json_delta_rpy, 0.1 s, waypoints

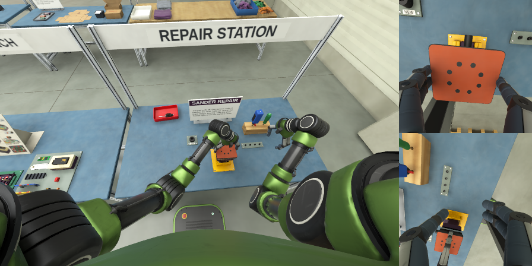R 441 -429 280, 0 0 -100, -93 -36 0, 62, tips 0 -40 146, 12 38 146, -12 39 146. L 456 -190 175, -1 1 -100, 0 -100 -1, 115, tips 0 65 147, 12 -67 148, -12 -67 147. Base. Head -4 58. Camera 102 -8 944, 53 -3 -85, -7 -100 0

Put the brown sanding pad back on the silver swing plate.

{"right": {"position": {"x": 0.3, "y": 0.4, "z": -0.8}, "thumb": {"thumb_x": 0.0, "thumb_y": 0.1, "thumb_z": 0.1}, "index": {"index_x": 0.0, "index_y": 0.3, "index_z": 0.0}, "middle": {"middle_x": 0.0, "middle_y": 0.3, "middle_z": 0.0}}, "left": {"position": {"x": 0.0, "y": 0.0, "z": -16.0}, "rotation": {"roll": -0.1, "pitch": -0.4, "yaw": 0.5}, "grip": 0.80, "thumb": {"thumb_x": 0.0, "thumb_y": -52.8, "thumb_z": -2.9}, "index": {"index_x": 0.0, "index_y": 44.6, "index_z": 1.0}, "middle": {"middle_x": 0.0, "middle_y": 46.0, "middle_z": 1.0}}, "base": {"forward": -0.5, "left": 0.1, "turn_left": 0.0}, "head": {"pan": -0.7, "tilt": 0.2}}
